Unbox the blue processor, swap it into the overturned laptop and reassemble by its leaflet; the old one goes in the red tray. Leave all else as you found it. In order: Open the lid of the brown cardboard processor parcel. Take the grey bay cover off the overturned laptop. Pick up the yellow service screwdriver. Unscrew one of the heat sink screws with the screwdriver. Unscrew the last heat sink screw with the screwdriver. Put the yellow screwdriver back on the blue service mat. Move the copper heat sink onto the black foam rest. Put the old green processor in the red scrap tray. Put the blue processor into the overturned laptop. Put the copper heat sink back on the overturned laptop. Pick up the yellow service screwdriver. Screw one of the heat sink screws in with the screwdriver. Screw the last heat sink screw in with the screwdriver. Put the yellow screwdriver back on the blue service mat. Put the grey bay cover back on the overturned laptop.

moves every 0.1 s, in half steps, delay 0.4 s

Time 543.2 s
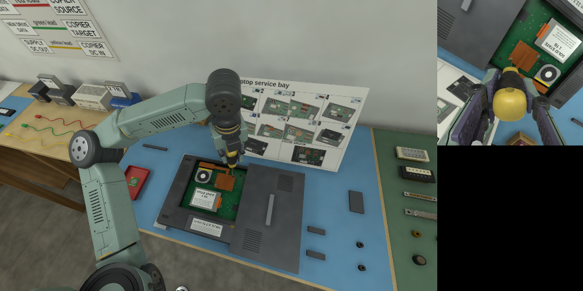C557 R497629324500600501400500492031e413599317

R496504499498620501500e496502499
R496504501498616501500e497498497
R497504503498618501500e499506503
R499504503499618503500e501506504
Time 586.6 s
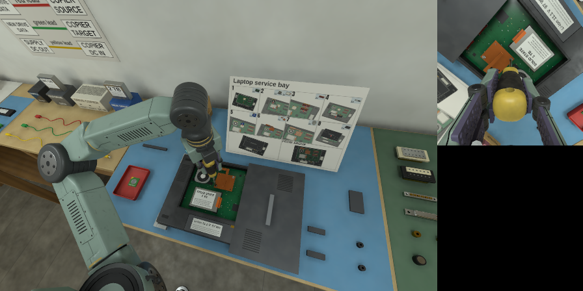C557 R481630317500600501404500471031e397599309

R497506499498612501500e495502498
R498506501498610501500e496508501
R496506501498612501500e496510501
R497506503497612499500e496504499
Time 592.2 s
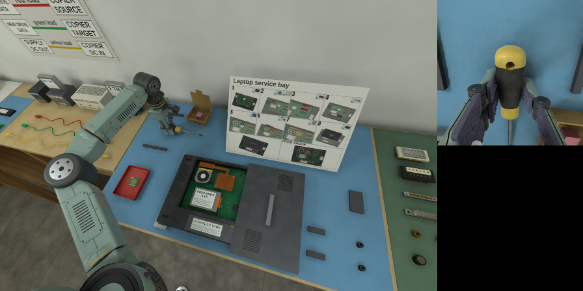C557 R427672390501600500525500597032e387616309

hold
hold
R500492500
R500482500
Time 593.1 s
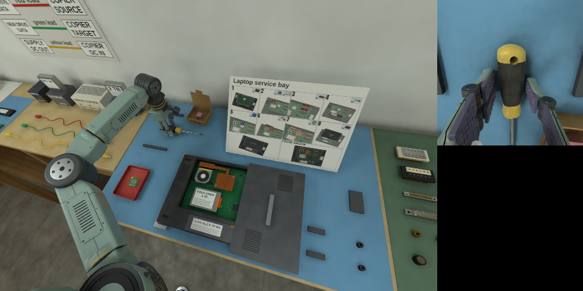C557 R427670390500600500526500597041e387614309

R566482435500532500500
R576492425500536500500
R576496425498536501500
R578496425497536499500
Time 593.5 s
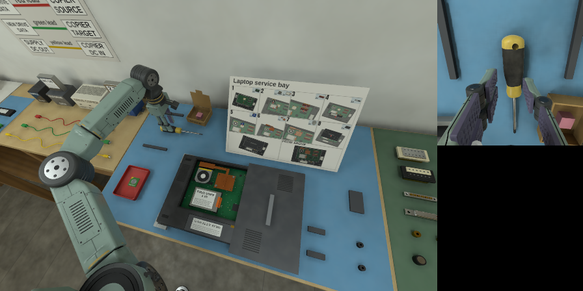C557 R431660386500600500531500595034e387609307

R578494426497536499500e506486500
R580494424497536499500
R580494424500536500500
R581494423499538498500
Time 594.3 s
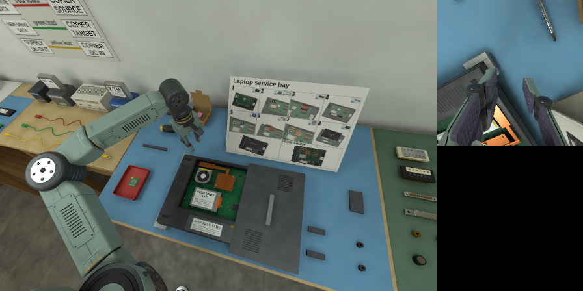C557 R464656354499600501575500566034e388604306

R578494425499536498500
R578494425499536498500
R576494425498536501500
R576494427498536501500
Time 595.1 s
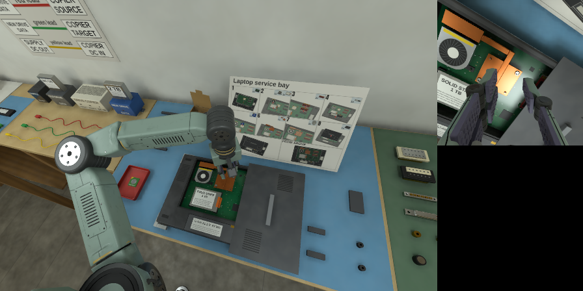C557 R497654321499600501599501517034e410601317

R571494431499532498500e589520520
R555496445497526499500e574526517
R538498464497518499500e551514508
R519498481
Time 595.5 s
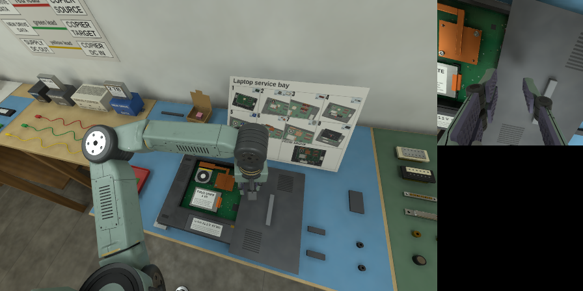C557 R514652305499600501599501490034e428599321

hold
R500500500500502500500
hold
R500500500500500500500
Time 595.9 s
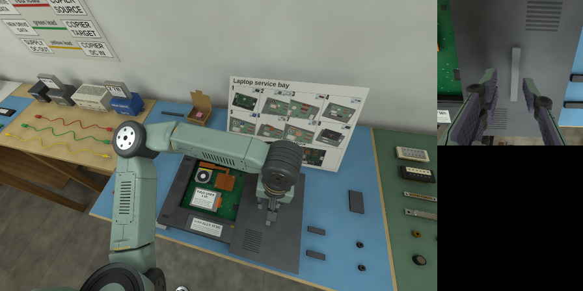C557 R525651294500600500596500473034e440602323

R501502502500498500496
R503518509500500500500
R507536514
R505544513
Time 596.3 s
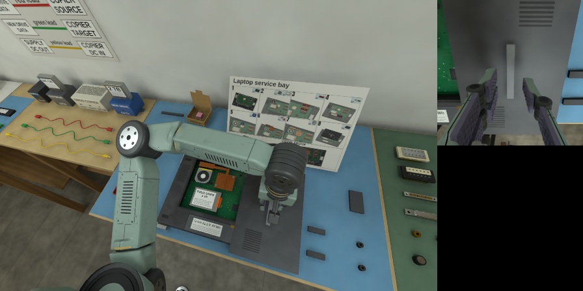C557 R525651294500600500596500472034e440602323

R502540506
R501530502
R500520500
R500512500
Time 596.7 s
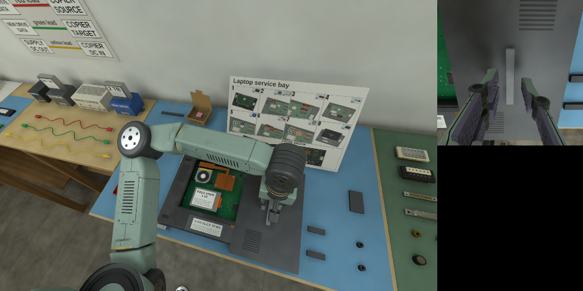C557 R526656296499600500596501472030e441605324

hold
hold
R500500500499500498470
hold
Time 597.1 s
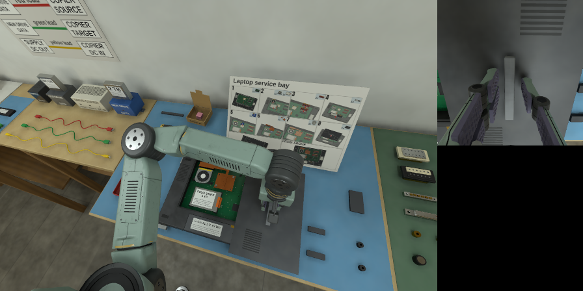C557 R526662297499600500596501472030e441608325

hold
hold
hold
hold
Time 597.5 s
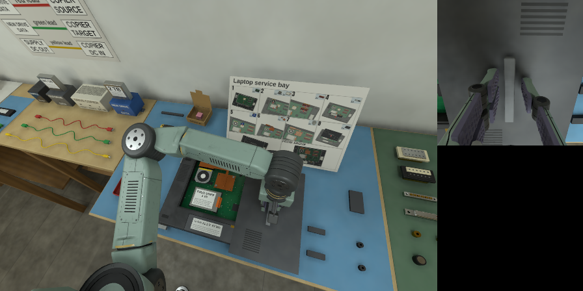C557 R526663297500600500596500472028e440608325

hold
hold
hold
hold
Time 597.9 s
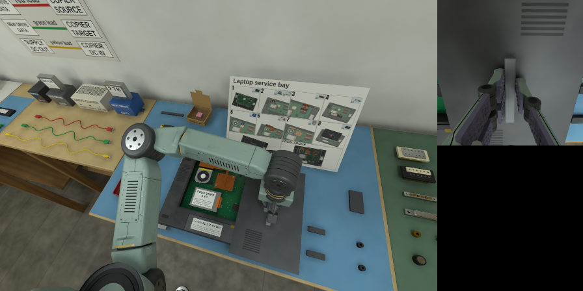C557 R526663297500600500596500472014e440608325

R500496500
R500490500
R500484500
R498480501
R494468502500492500500
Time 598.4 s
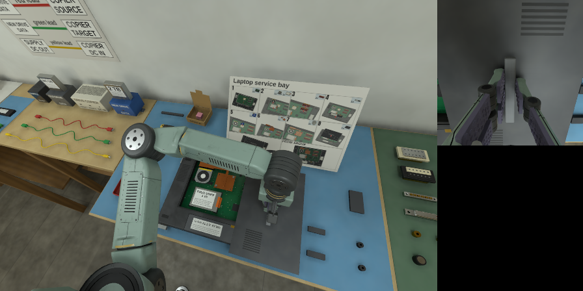C557 R526663297500600500596500472013e440608325

R487460505500482500500
R472474512501466502500
R460496518500450500500
R453508523500438500500
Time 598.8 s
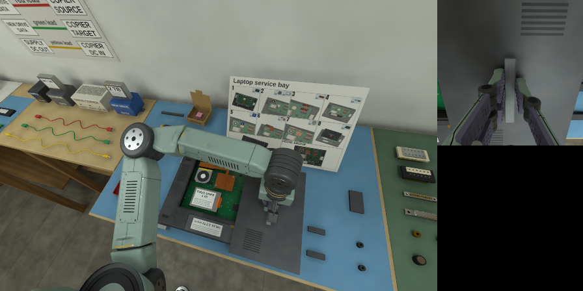C557 R526659297500600500596500473013e439606324

R448508522498434501500
R446508523498432501500e441514495
R446508523500432500500e443518494
R447510525500432500500e442504486
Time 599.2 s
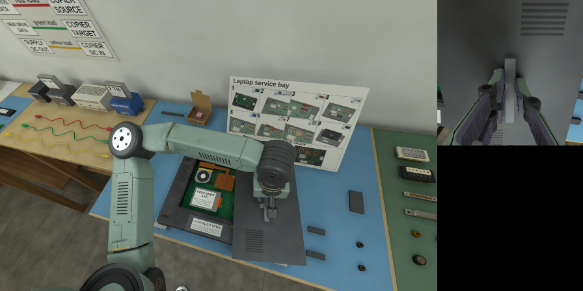C557 R519655300501600500600499502013e430602322

R447508525501432502500
R448508522499434503500
R450508521500434500500e445506481
R454508520500442500500e452524489
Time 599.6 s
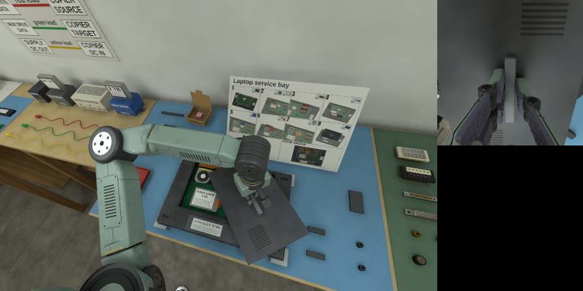C557 R508657305501600500586499552013e417603320

R460506518500450500500e460518488
R472504512500464500500
R483502506500476500500
R491506503
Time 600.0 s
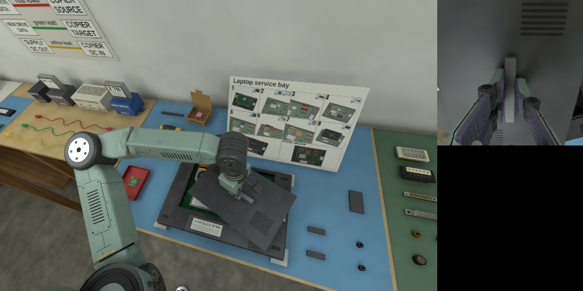C557 R497659310500600500551499586013e405604316

R496510501500496500500
hold
hold
hold
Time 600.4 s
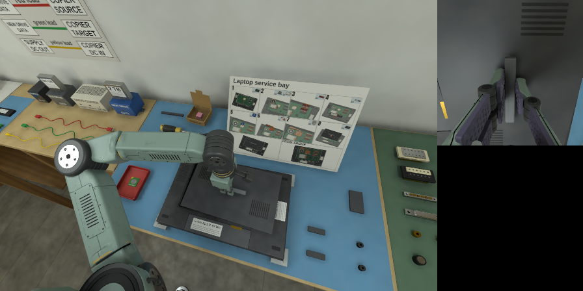C557 R491660312500600500528500596013e401604314

R489500504
R479500507
R485500505500498500500
hold
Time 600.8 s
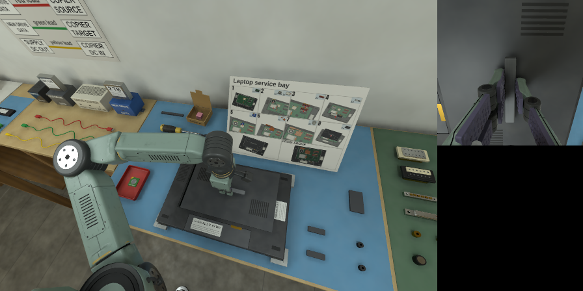C557 R491662312500600500528500596013e400605314

hold
R500498500
hold
R498500501500502500500
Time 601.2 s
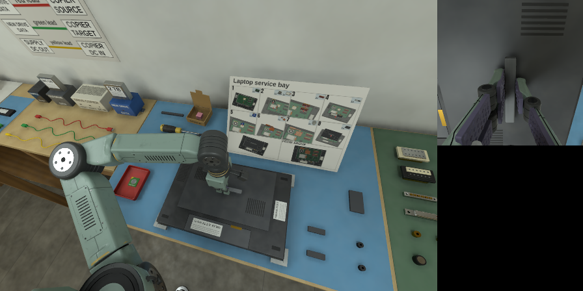C557 R488662313500600500527500596013e398605313

R498504501
R500506500500498500500
R501506502500496500500
hold
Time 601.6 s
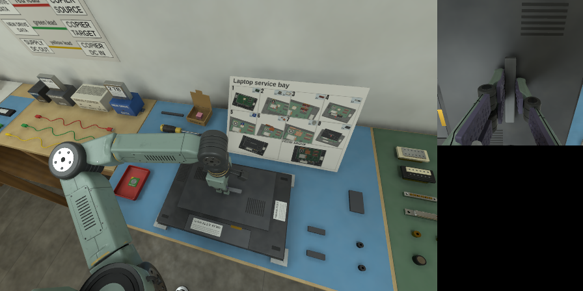C557 R488662313500600500528500596013e398605313

R498502501500502500500
R498502501500504500500
R499502498500506500500
R499502498500502500500
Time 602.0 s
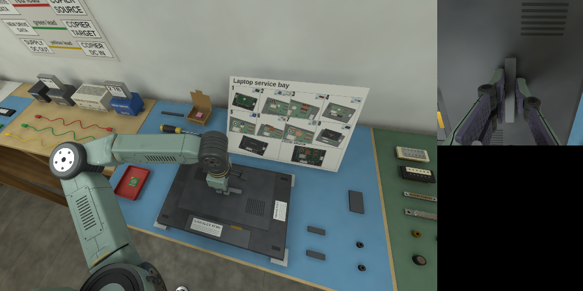C557 R488663313500600500527500596013e398606313

R500500500500500500500
R502502499500498500500
R503502501500496500500
R501502502500498500500
R498502501500500500500
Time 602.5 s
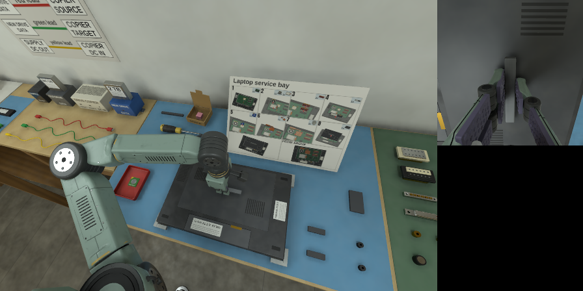C557 R488663313500600500528500596013e397606313

R498508501
R500514500
R500518500
R500524500
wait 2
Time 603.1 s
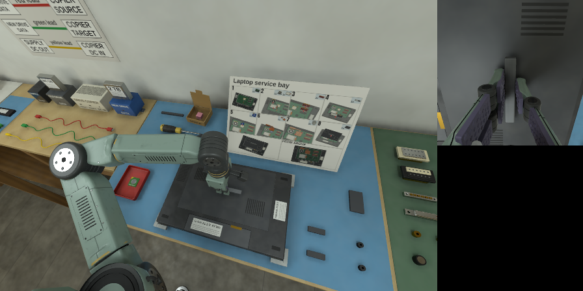C557 R488663313500600500527500596013e398606313

R500514500
R500506500
R500498500
R500492500
R500490500
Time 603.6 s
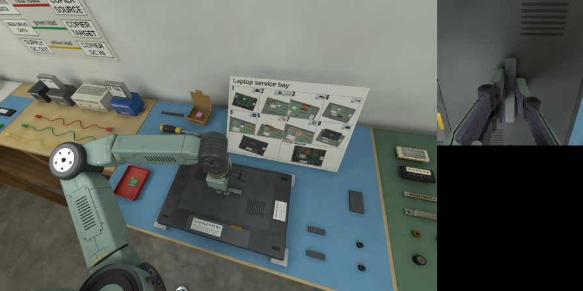C557 R488663313500600500527500596013e398606313

hold
hold
R500494500500502500522
R500496500
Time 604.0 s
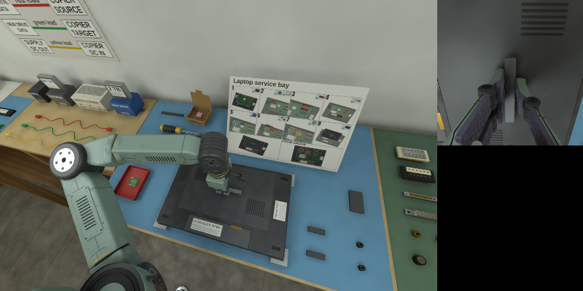C557 R488663313500600500527500596013e397606313

R500490500
R500484500
R500468500
R497454497
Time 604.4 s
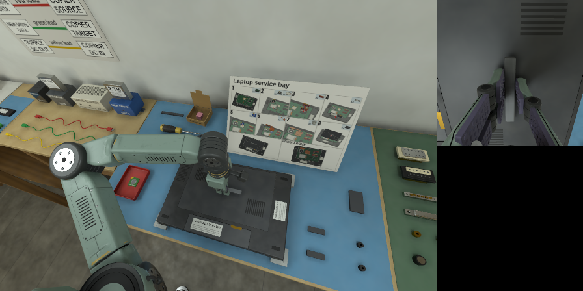C557 R488662313501600501528499596020e397606313

R496436489
R495424480
R491424467
R486430454
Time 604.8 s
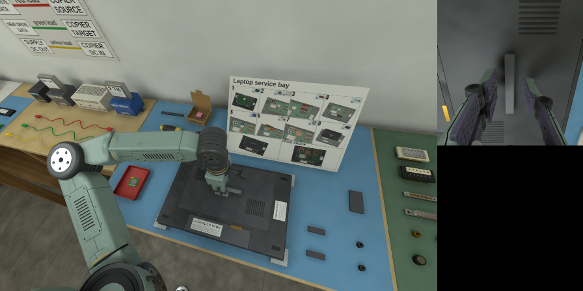C557 R488656313500600500528500596036e398603312

R484440446
R484450448
R488462458
R491474469
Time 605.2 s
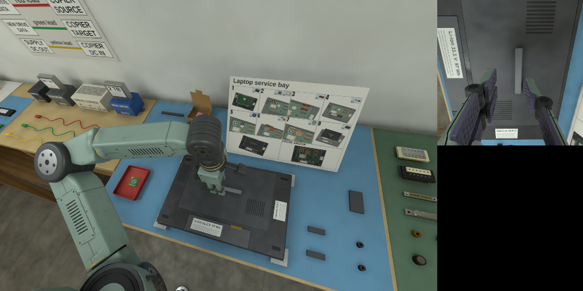C557 R486640306501600501528499596036e397596308

R496488482
hold
hold
hold
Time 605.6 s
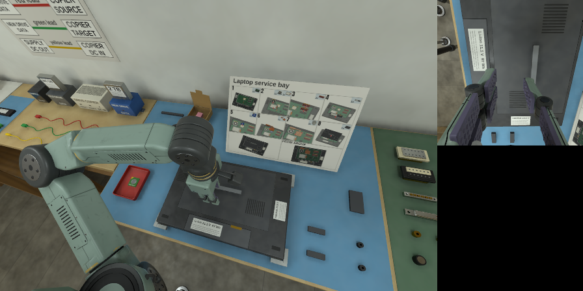C557 R483631297501600501528499596036e395591304

hold
hold
hold
hold
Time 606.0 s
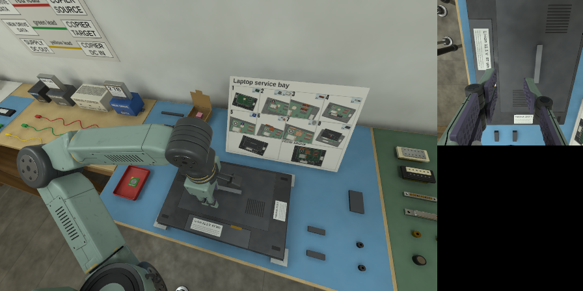C557 R483631296500600500528500596036e396591304

hold
hold
hold
hold
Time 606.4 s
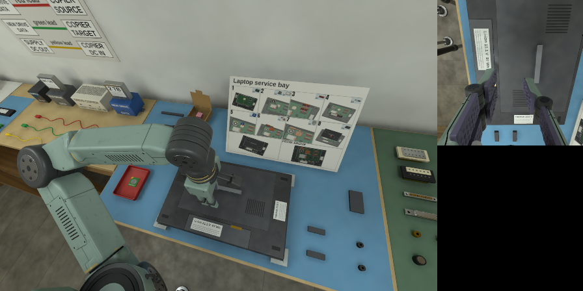C557 R483631296500600500528500596036e396591304

hold
hold
hold
hold
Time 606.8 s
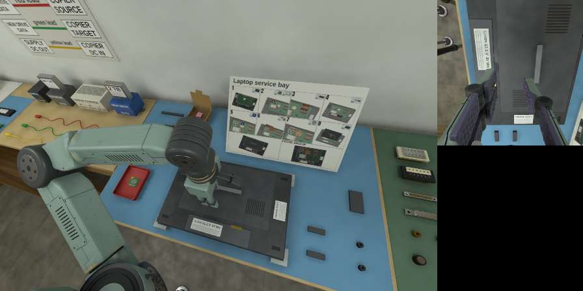C557 R483631296500600500528500596036e396591304

done
